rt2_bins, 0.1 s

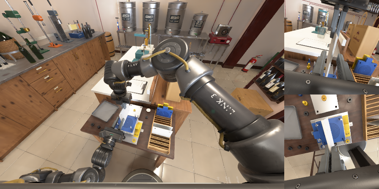R 504 119 1116, 0 0 -100, -26 -96 0, 3. L 434 138 1075, 96 -26 0, -26 -96 0, 26. Base. Head 0 46. Camera 131 0 1616, 70 0 -72, 0 -100 0

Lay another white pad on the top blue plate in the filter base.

0 128 128 128 128 128 128 254 129 128 128 128 128 128 196 128 128 128 128 128
